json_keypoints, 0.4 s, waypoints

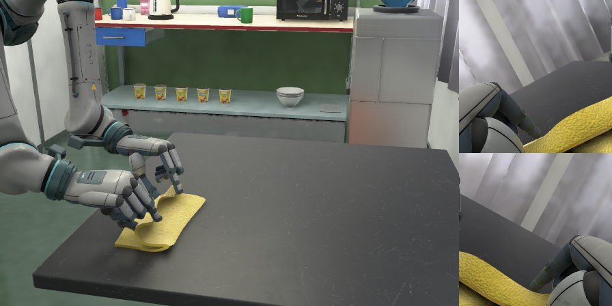R 612 -97 35, 39 35 -85, 86 19 47, 12, tips 15 26 122, 15 69 123, 6 36 87, -9 31 78, -18 32 70. L 588 23 32, 50 -16 -85, -86 -19 -47, 12, tips 15 -26 122, 15 -69 123, 6 -37 87, -9 -32 78, -17 -32 69. Camera 1048 -745 436, -37 86 -35, 92 40 0
{"right": {"points": [565.8, -138.9, 137.8, 598.5, -100.0, 27.9, 625.9, -94.0, 42.8], "thumb": [14.7, 25.9, 121.6], "index": [14.8, 69.2, 123.0], "middle": [5.8, 36.2, 86.8], "ring": [-8.9, 31.2, 78.2], "little": [-18.3, 31.9, 69.7]}, "left": {"points": [528.6, 42.0, 133.9, 574.7, 19.8, 24.2, 602.3, 25.9, 39.3], "thumb": [14.8, -25.6, 122.3], "index": [14.9, -69.0, 123.0], "middle": [6.0, -36.5, 87.1], "ring": [-8.6, -31.7, 78.0], "little": [-17.5, -32.0, 69.0]}}

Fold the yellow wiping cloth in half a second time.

{"right": {"points": [581.8, -135.4, 142.4, 602.1, -99.3, 28.3, 635.2, -92.0, 42.4], "thumb": [14.7, 22.0, 121.6], "index": [14.8, 73.2, 123.0], "middle": [6.3, 35.4, 86.1], "ring": [-9.0, 31.0, 77.8], "little": [-18.1, 32.0, 70.7]}, "left": {"points": [542.9, 45.9, 140.2, 577.5, 21.3, 26.4, 610.9, 28.7, 41.1], "thumb": [14.8, -21.6, 122.3], "index": [14.9, -73.4, 122.9], "middle": [5.9, -36.5, 87.2], "ring": [-8.8, -31.6, 78.0], "little": [-17.4, -32.6, 71.1]}}
